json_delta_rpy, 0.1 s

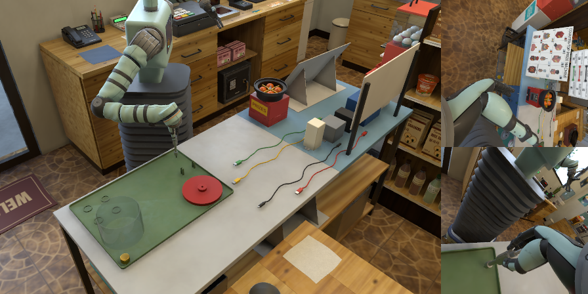R 131 -417 121, -1 0 -100, 6 100 0, 14, tips 13 25 105, 20 52 105, 5 52 105. L 298 300 374, 36 -93 -8, -39 -23 89, 81, tips 13 10 103, 18 -89 104, 3 -90 105. Base. Camera 342 -1691 1063, -1 79 -62, 100 2 1

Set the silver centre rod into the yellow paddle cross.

{"right": {"position": {"x": 9.9, "y": 4.6, "z": 18.0}, "rotation": {"roll": 0.9, "pitch": -0.1, "yaw": 0.5}, "grip": 0.00}}
